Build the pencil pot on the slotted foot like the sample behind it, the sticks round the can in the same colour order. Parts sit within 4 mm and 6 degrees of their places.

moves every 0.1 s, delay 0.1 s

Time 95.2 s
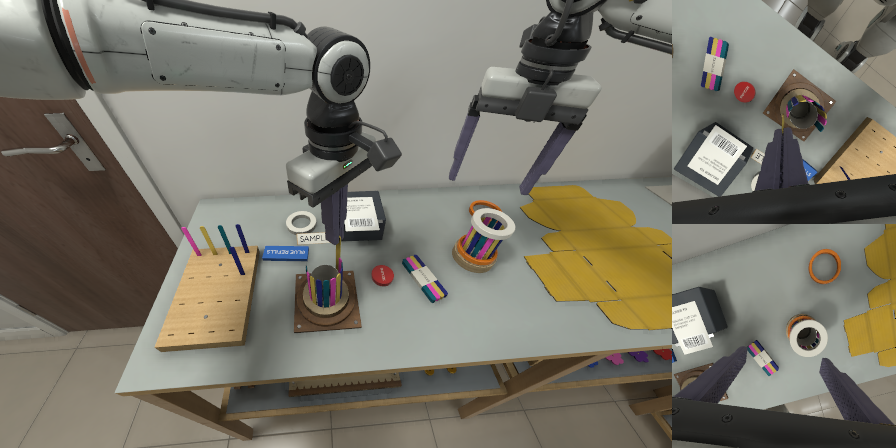C545 R568576347500600500593500464108e612522288 L499593328500600500434500425001e434513293

hold
hold
L499500500
L498501499
L497502497
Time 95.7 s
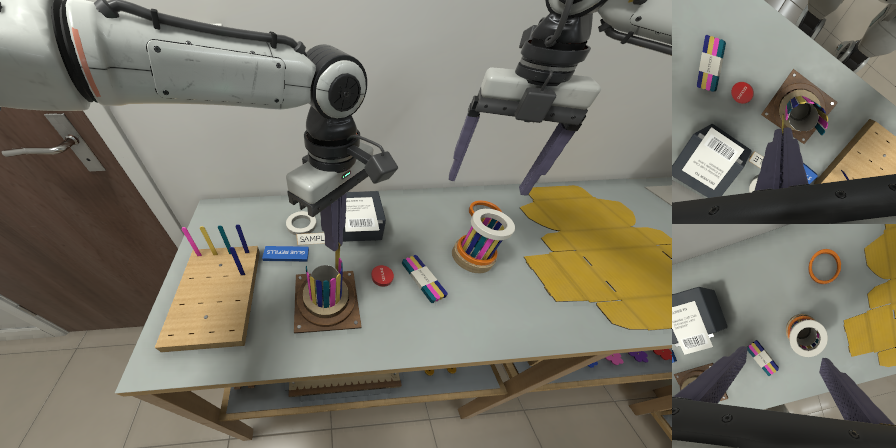C545 R568577347500600500593500464108e612522288 L499596328500600500434500425001e434514293

L498503497
L500503497
L501504498
L500505500
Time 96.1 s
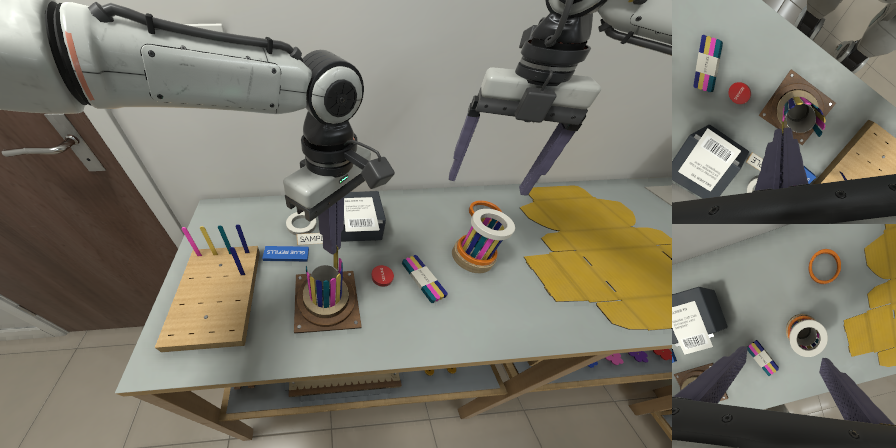C545 R568576347500600500593500464108e612522288 L498597327500600500434500425001e433514293

L500505500
L500505500
L500505500
L500505500
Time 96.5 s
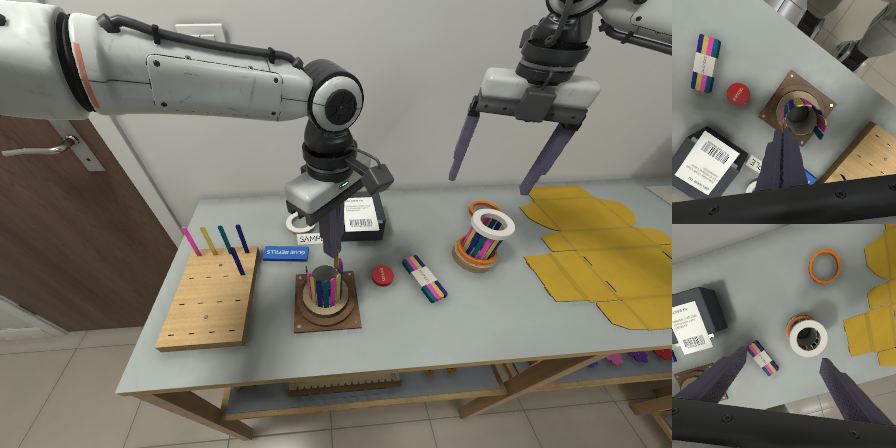C545 R568576347500600500593500464108e612522288 L498599326500600500434500425001e433515293

L500505500
L500506500
L500506500
L500505500
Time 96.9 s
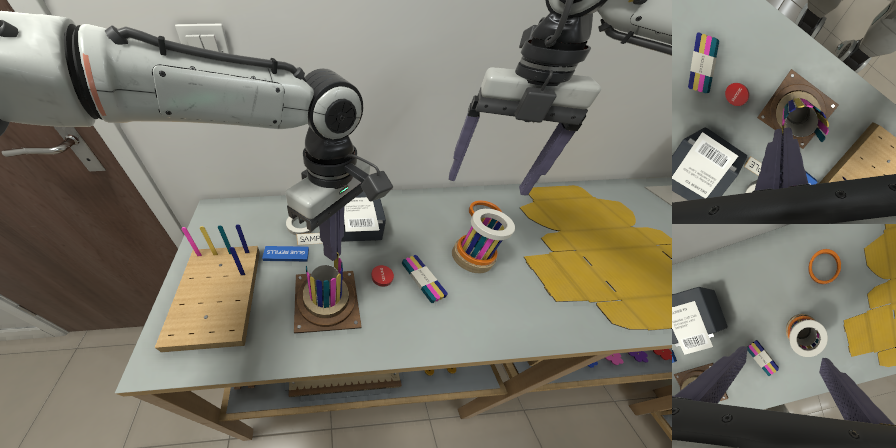C545 R568576347500600500593500464108e612522288 L498601326500600500434500425001e433516294

L500503500
hold
hold
L500500500500500500517
hold
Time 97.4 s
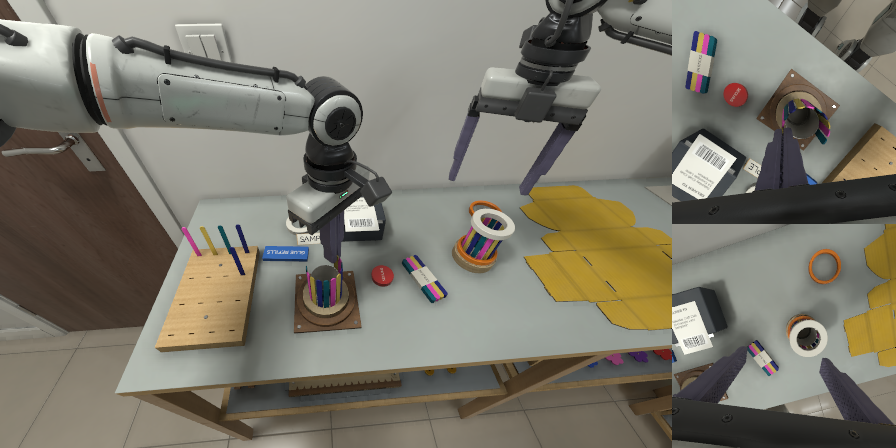C545 R568576347500600500593500464108e612522288 L498603326500600500434500425001e433517294

hold
hold
L500499500
L500488500500498500500
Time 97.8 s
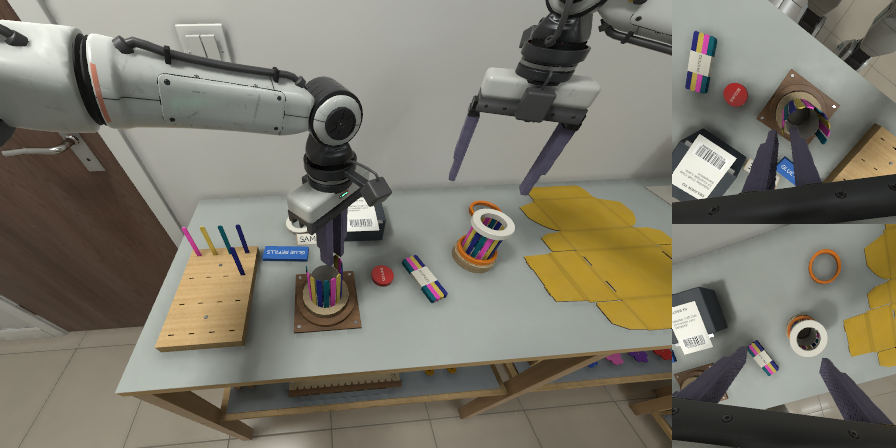C545 R568576347500600500593500464108e612522288 L498603326500600500434500425018e433517294

L498475500500496500500e500486495
L483472501500488500500e487481491
L465476503500478500500e472482488
L451485504500475500500e462488486
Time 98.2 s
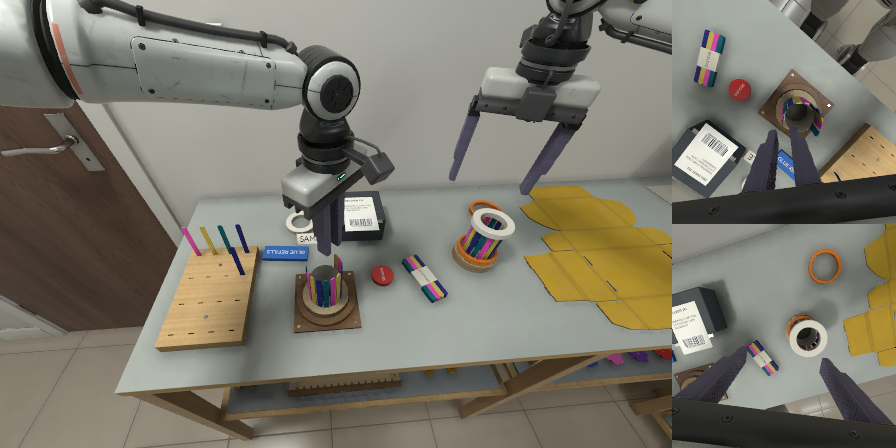C545 R568576347500600500593500464108e612522288 L495594327500600500441500419018e430512292

L444495504499476500500e459493485
L442499504499477501500e460496483
L443500504500477501500e462499482
L444503504500476501500e464501481
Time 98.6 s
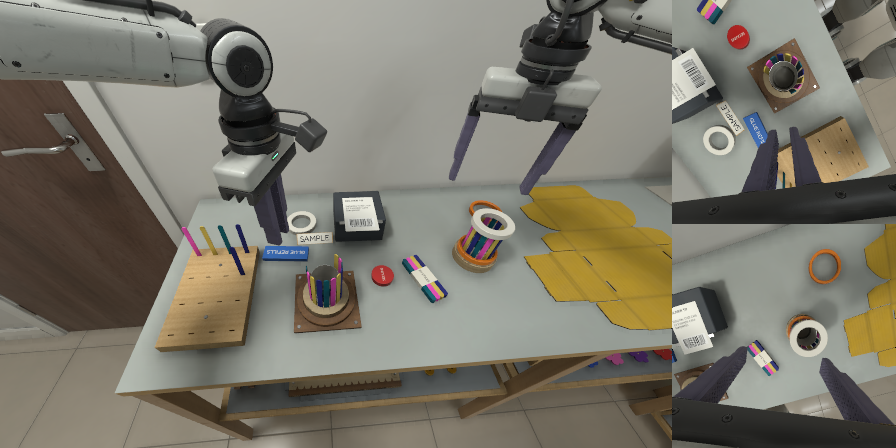C545 R568576347500600500593500464108e612522288 L472590328501600500475500403018e412508284

L445506504499476501500e468502482
L461516503500484501500e479506490
L482528502e491511499
L495530501e498513505
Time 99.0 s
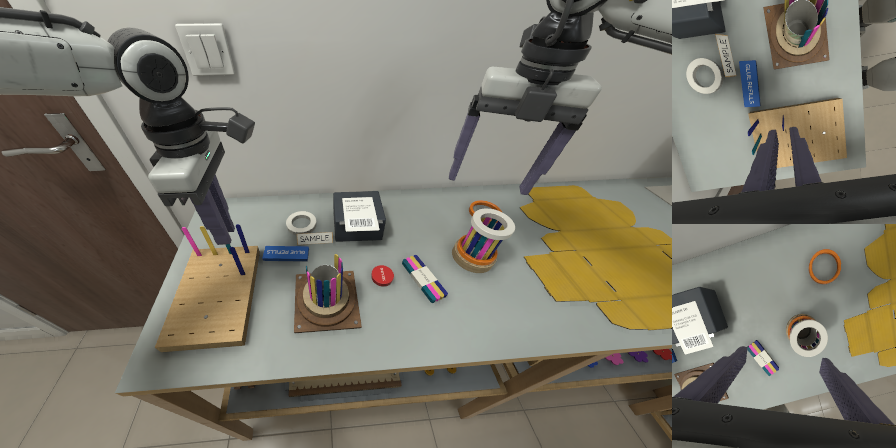C545 R568576347500600500593500464108e612522288 L451592330500600500507500400018e398509277

L499524500e500510505
L500514500500500500500e501504503
hold
hold
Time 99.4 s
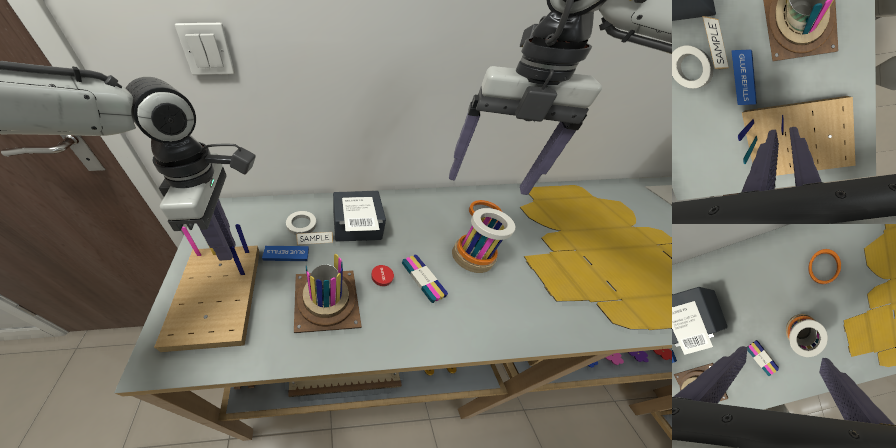C545 R568576347500600500593500464108e612521288 L448604330500600500508500400018e398513279

hold
hold
L500500500500500500482
hold
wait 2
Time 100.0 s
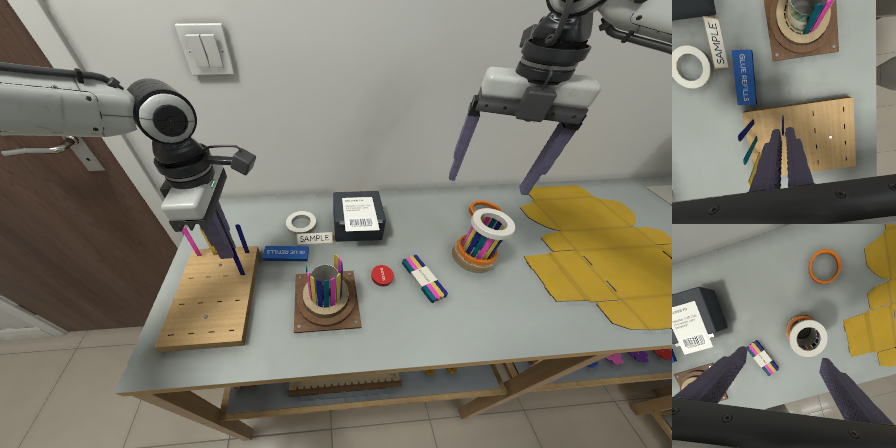C545 R568576347500600500593500464108e612522288 L448604330500600500508500400001e398513279

L500494500
L500480500
L500464500500502500500
L500450500500505500500e501481490
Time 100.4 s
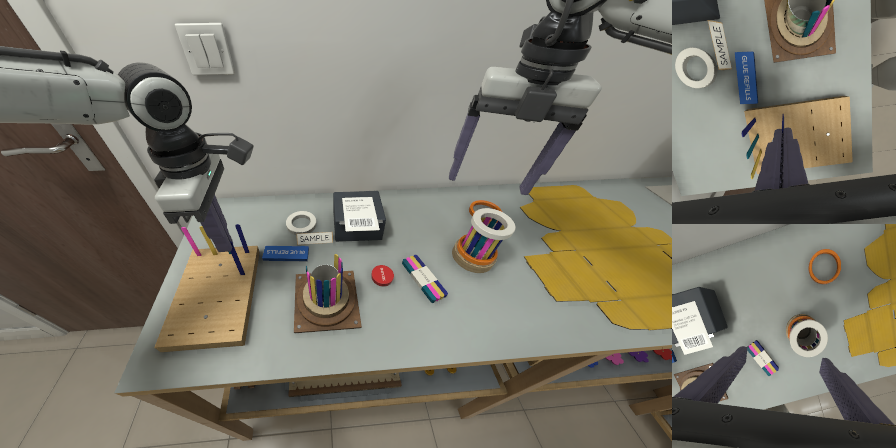C545 R568576347500600500593500464108e612522288 L448600330500600500508500400001e398512278

L502441500500507500500e504478490
L507440501500510500500e509479493
L518450502499511500500e518482501
L539471504499510500500e531488513
